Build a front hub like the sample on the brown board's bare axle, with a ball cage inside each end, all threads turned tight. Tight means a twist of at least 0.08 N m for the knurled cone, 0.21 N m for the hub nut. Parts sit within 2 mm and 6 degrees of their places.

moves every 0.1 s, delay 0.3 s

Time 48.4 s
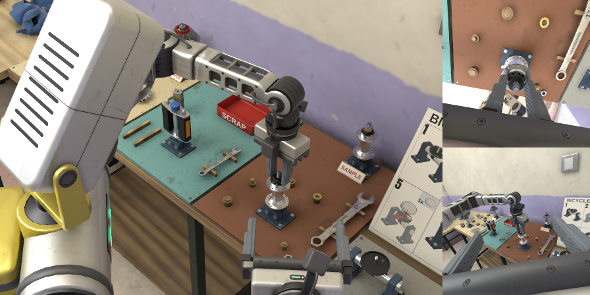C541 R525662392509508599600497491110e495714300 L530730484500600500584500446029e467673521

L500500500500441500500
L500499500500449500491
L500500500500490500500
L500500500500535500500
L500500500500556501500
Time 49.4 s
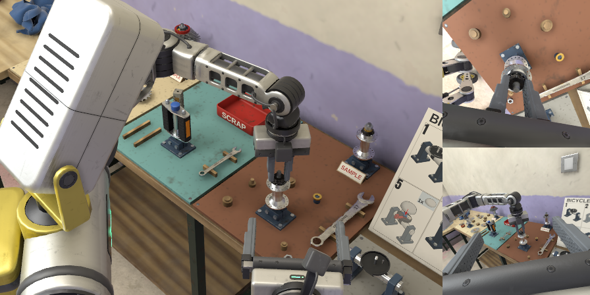C541 R525662392509508599600497491110e495714300 L530730484500600500599500483023e467673521

L500500500500559500500e499497500
L500500500500559500500
L500500500500559500500
L500500500500560500500
L500500500500560500500
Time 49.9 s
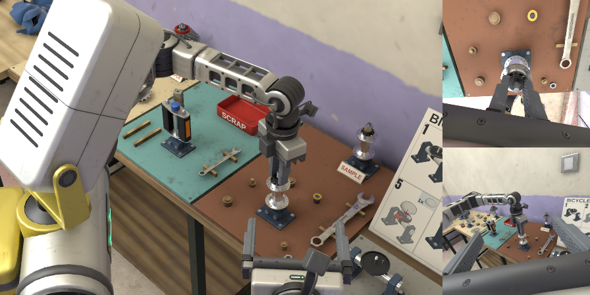C541 R525662392509508599600497491110e495714300 L530730484500600500538500407023e467673521

L500500500500559500500
L500500500500559500500e501498499
L500500500500560500500
L500500500500560500500
L500500500500559500500
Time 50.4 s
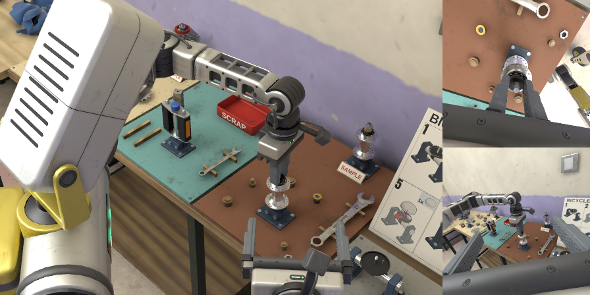C541 R525662392509508599600497491110e495714300 L530730484500600500433500426023e467674521

L500500500500559500500
L500500500500559500500e499498500
L500500500500559500500
L500500500500560500500
L500500500500560500500
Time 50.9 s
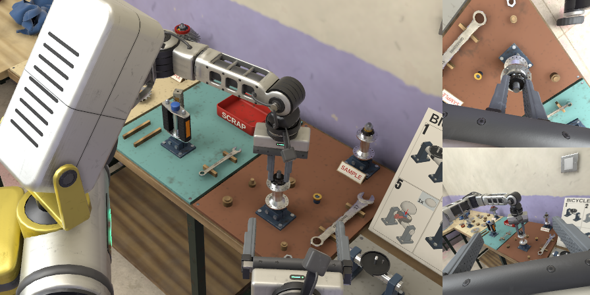C541 R525662392509508599600497491110e495714300 L530730484500600500404500528023e468674521

L500500500500559500500
L500500500500559500500e499499500
L500500500500555500500
L500500500500535500500
hold
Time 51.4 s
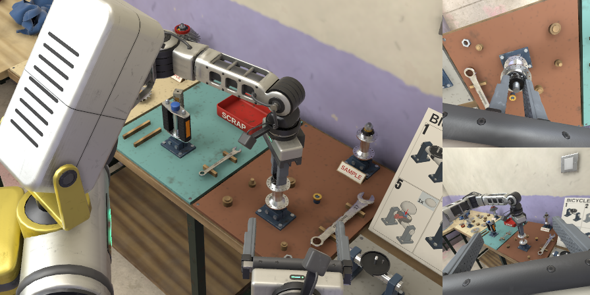C541 R525662392509508599600497491110e495714300 L530730484500600500494500600023e467674521

L500500500500502500500
hold
L500500500500496500510
L500500500500475500506
L500500500500453500500
